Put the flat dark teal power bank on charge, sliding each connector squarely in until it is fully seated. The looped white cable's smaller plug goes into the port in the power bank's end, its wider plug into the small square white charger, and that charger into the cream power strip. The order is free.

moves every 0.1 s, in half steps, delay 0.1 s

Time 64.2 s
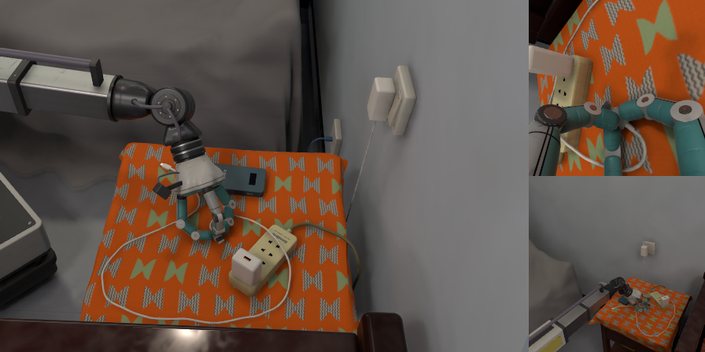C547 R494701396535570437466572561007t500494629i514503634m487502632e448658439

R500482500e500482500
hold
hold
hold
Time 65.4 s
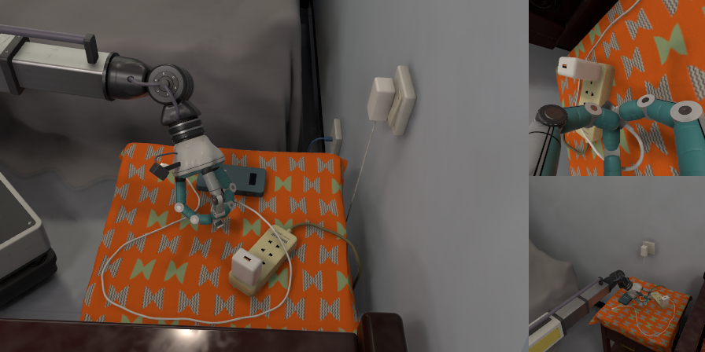C547 R494688396535569437467572561006t500494629i514504634m487501632e447645439

R499466498e501464497
hold
hold
hold
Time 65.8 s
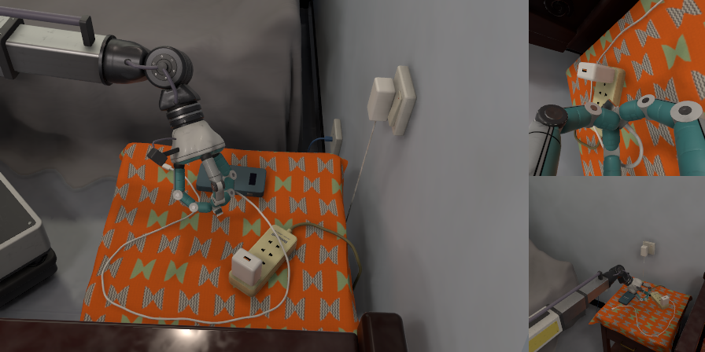C547 R494681396535570437467572561006t500494629i514504634m487501632e447638439

hold
R499518494508500512500
R501536487518502525500
R502544484523500531500
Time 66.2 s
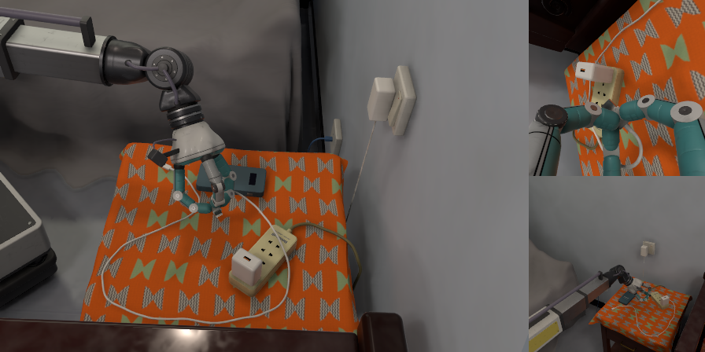C547 R493682395533572439465570562006t500494629i514504634m487500633e448638438

R501540487523498531500
R500536489524498529500
R500534496526496528500
R498530496526494528500
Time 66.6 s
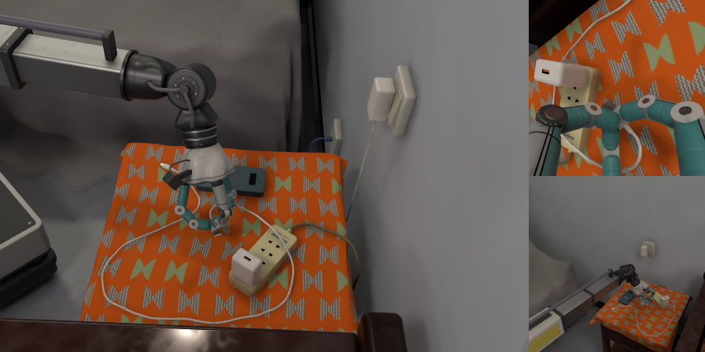C547 R493691393516586452451549572006t500494629i513504634m487500633e459638428

R501526497527492525500
R503522501529490524500
R503516501530490522500
R503512503530490522500
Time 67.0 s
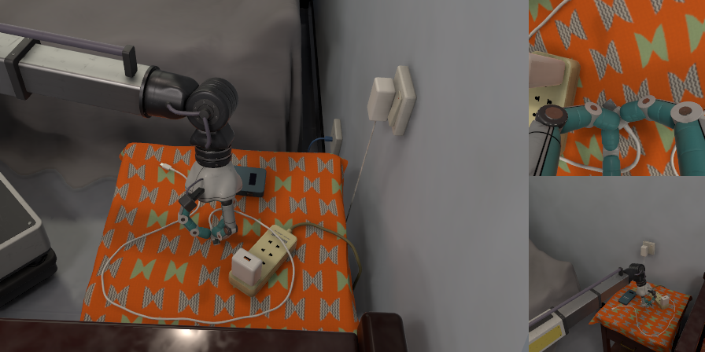C547 R493697393501595470439524576006t500494629i513505634m487500633e468638419

R504508505529488520500
R506506504530486517500
R505502502532486517500
R505498502533486514500
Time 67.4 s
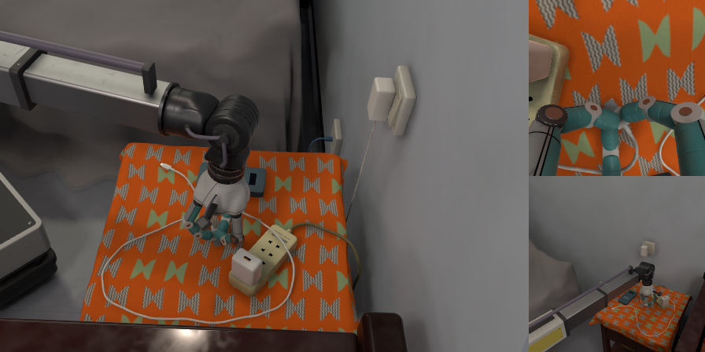C547 R493699395488599490431499572006t500494629i513506634m486499632e477638409

R505494502533484514500
R507490501532484512500
R511488500531484510500
R517490490
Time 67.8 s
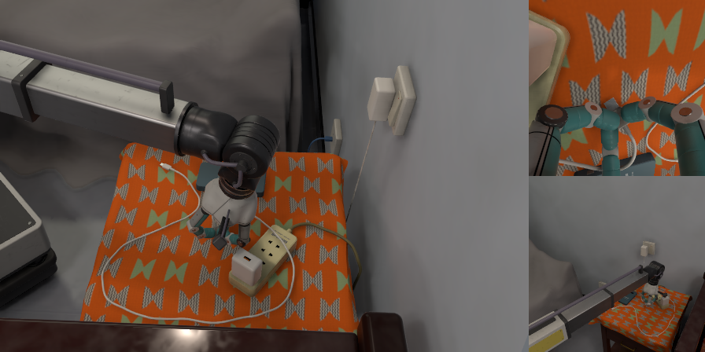C547 R494698396478597511425476561006t500494629i513506634m487499632e484638398

R529496481507498501500
R534500478
R531500477501500502500
R525500482
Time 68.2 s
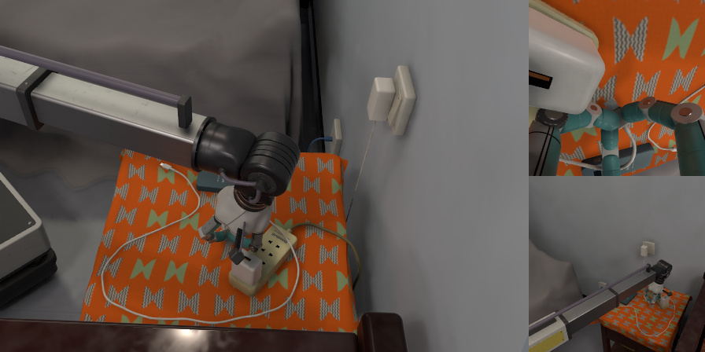C547 R499697393475595518423469556006t500494629i513506634m487499632e491638391

R518500487
R512500492
R506500495
R503500497499500498500
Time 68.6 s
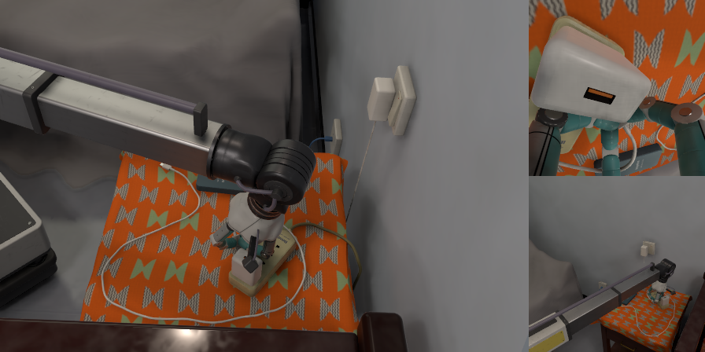C547 R504697390474595518423468556006t500494629i513506635m487499632e496639388

hold
hold
R471504519492504493500
R446510537486508484500
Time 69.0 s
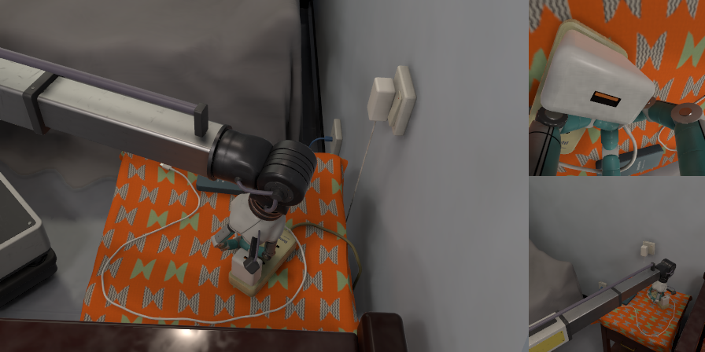C547 R504697390475595518423469556006t500494629i513506635m487499632e496638388

R450510535479508479500
R475512518476506476500
R488508508475506474500t500501499i488494491m512502494
R489504505477504473500
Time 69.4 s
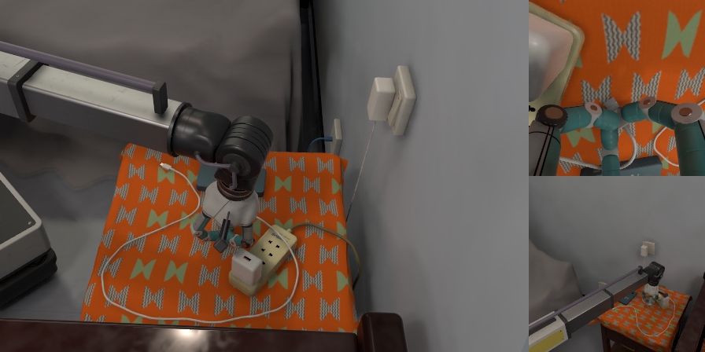C547 R496699395489599506423488563006t500494629i513506635m487499632e479638400

R492498506477502473500t500501500
R493494508477502473500t500501500
R490488507477502473500
R490484507479500472500
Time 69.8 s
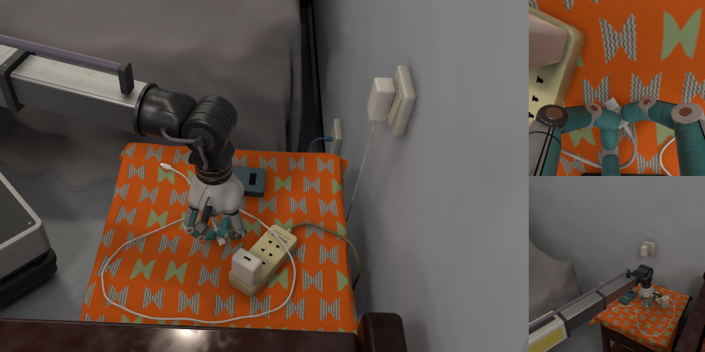C547 R495699396509599490425513564006t500495629i513506635m487499632e466638410

R489480509479500472500
R492478510481500473500
R494484507487498482500
hold
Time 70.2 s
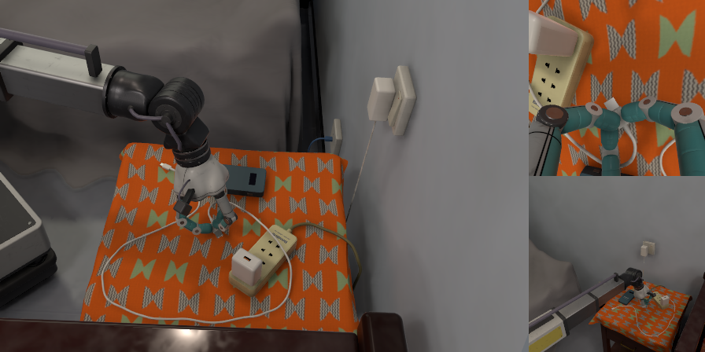C547 R493696397528593475430537561006t500495629i513506635m487499632e452638420

hold
hold
hold
R498510501e500510500
R498526501e500526500
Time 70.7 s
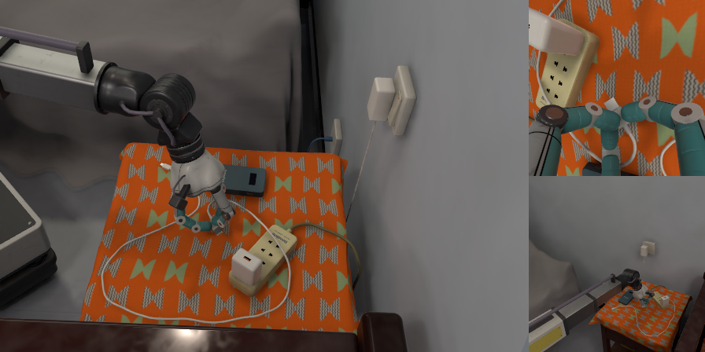C547 R493695397531591473431541559006t500495629i513506635m487499632e450638421

R500540500e500538500
R500540500e502540499
R500528500e502528499
R500512500
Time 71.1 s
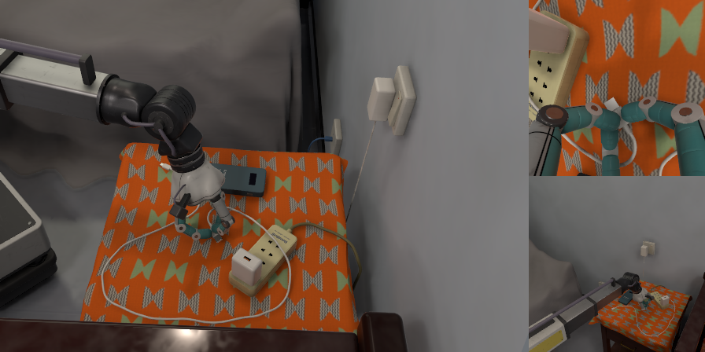C547 R493701397531591473431541559006t500495629i513506635m487499632e450645421

hold
hold
hold
Rt500501500m510498494
Rt500498501i490495493m508499496
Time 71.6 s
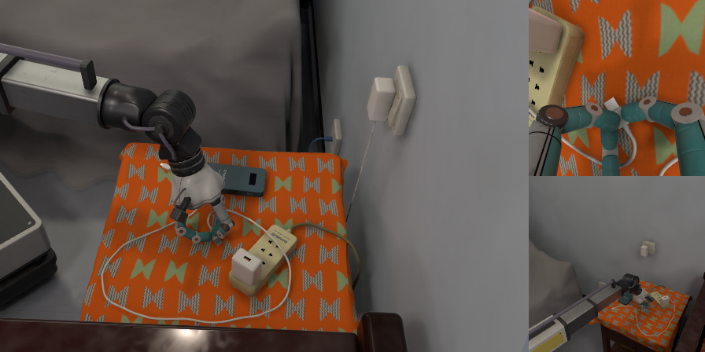C547 R493703397531591473431541559006t500495629i513506635m487499632e450647421

Rt500491503i498500496m501504499
Rt500485503i505504498m494508500
Rt500486503i507505499m492510501
Rt500491501i507505500m492509501
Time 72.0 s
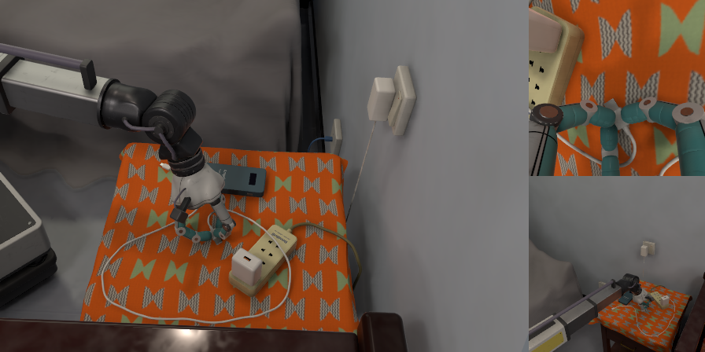C547 R493703397531591473431541559013t500487631i513507633m486500632e450647421

Ri504503500m498508500
Rt500499500m501505500
hold
hold
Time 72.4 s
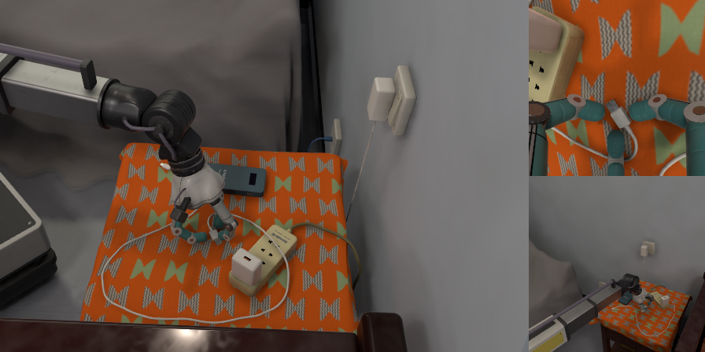C547 R493703397531591473431541559029t500478632i519511632m480511632e450647421

R499502503500514500500
R499502503500528500500
R500500504500534500500m500499500
R498498505500536500500
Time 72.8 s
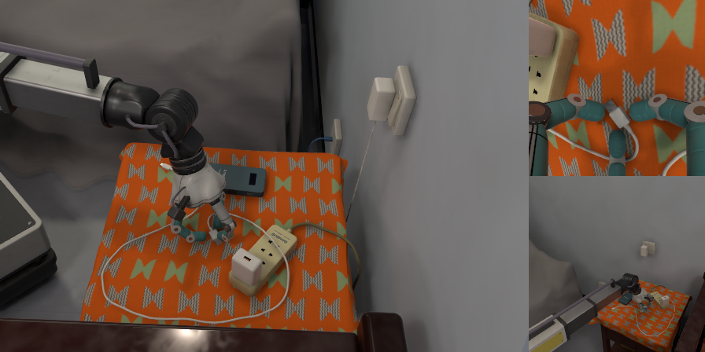C547 R493703398528591470437541566029t500478632i519511632m481512632e451647423

R498496505499534498500
R498496505497532499500
R499498503497520499500
hold
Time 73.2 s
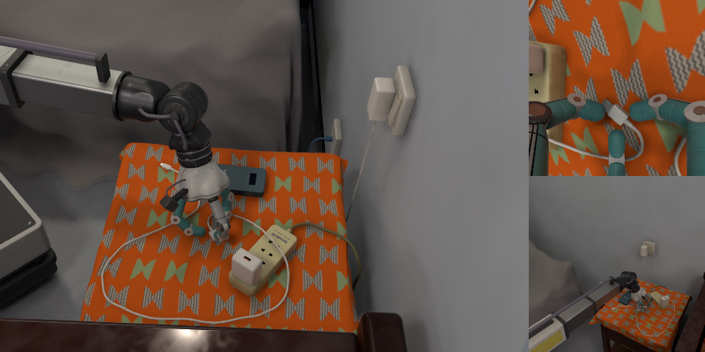C547 R492702398521591464455542579028t500478632i519511632m481511632e455647427

hold
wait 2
R500504500
R500508500
R500510500
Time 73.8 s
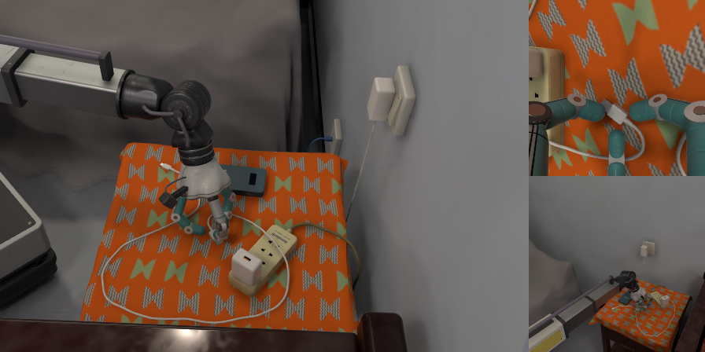C547 R492703398520591462458542580028t500478632i519511632m481511632e455647428

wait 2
Ri500501501m500501501
Rm500502501
Ri500501502
R500498500
Ri500501502
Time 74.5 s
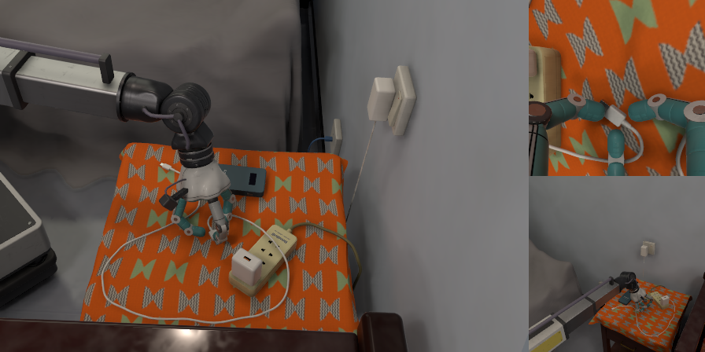C547 R492704399520591463458542580028t500478633i519510632m481510632e455648428

Rm500502502
hold
Ri500502501
Rm499502501
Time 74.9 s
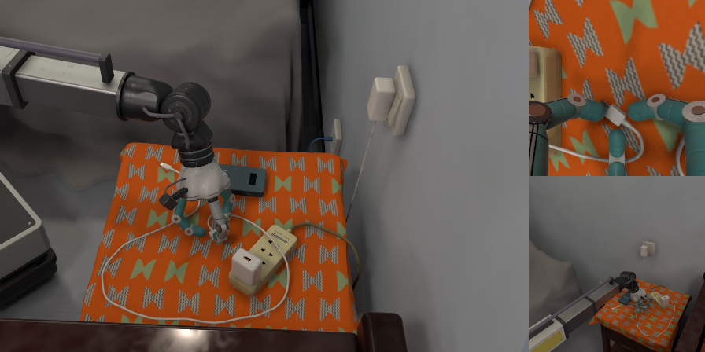C547 R492704399520591463458542580027t500478633i519510633m482511633e455648428

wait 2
Rt500503500i497499500m503499500
Rt500505500i495498500m504498500
Ri495498500m504497500
R502498499t500504500i495498500m504497500
Rt500504500i495497500m505497500
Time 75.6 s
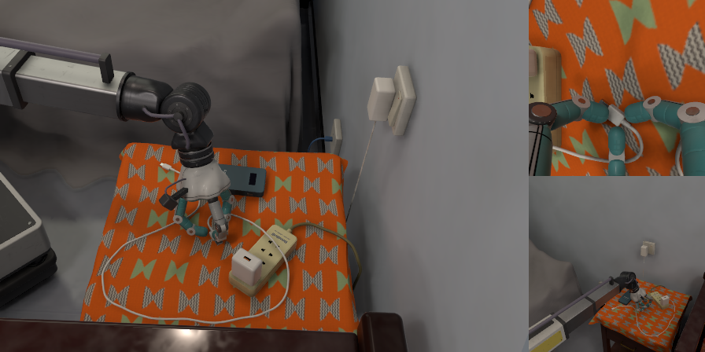C547 R492704399520591463458542580019t500483632i515509633m485509633e455648428

Ri496497500m505498500
Rt500504500i495497500m505498500
Rt500504500i495497500m505497500
Rt500504500i495497500m505497500
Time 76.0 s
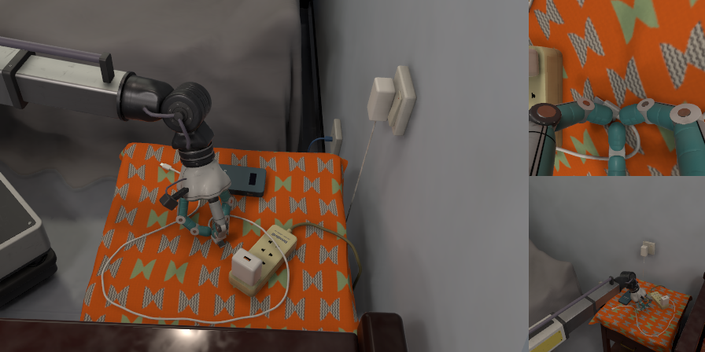C547 R492703399520591462458542580008t500487633i510505633m490506633e456648428

Rt500505500i495497499m505497499
Rt500505500m504498499
Rt500505500i496498499m505498499
Rt500506500i494497499m506497499
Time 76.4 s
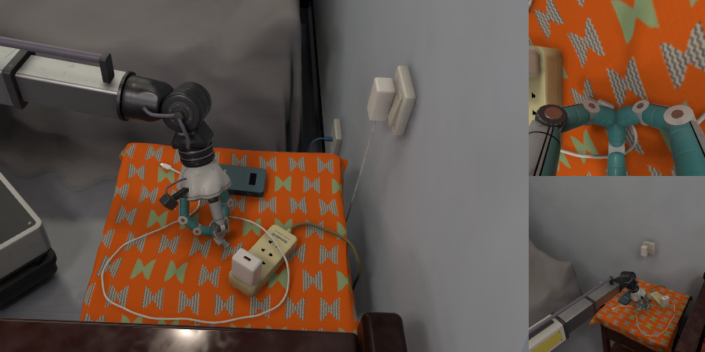C547 R492703399520591462458542580000t500492633i507503634m493504634e456648428

Rt500506499
Rt500507498m507496498
Rt500505496i494497495m506496495
Rt500507495i491495493m509495493
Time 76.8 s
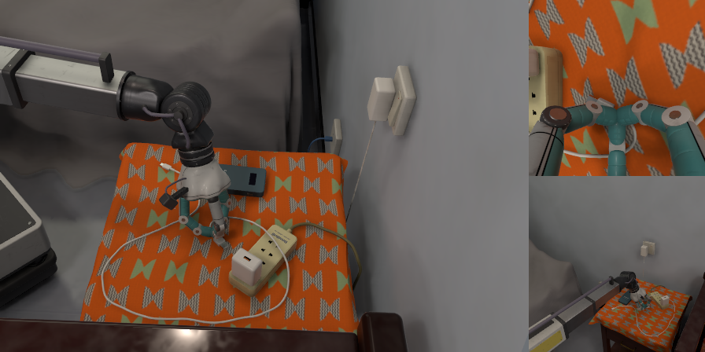C547 R492703399520591462458543580000t500493635i506503636m494504636e455648428

hold
hold
hold
hold
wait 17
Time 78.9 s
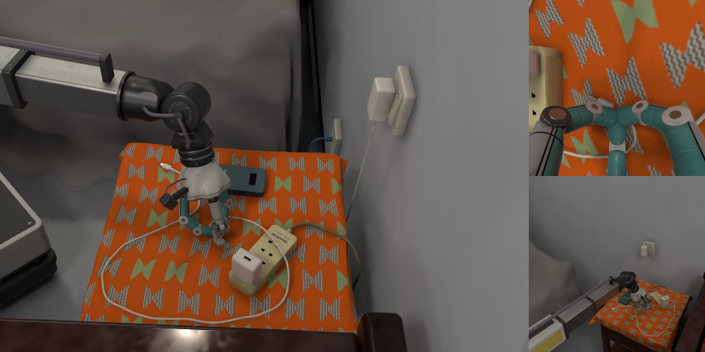C547 R492703399520591462458542580000t500494635i506503635m494504636e456648428

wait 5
Rm509494493
hold
hold
Ri492495494m508495494
Rt500500497i498499496m502498495
Rt500490499i507504497m493504497
Rt500486499i512507498m488506498
Rt500488500m489506499
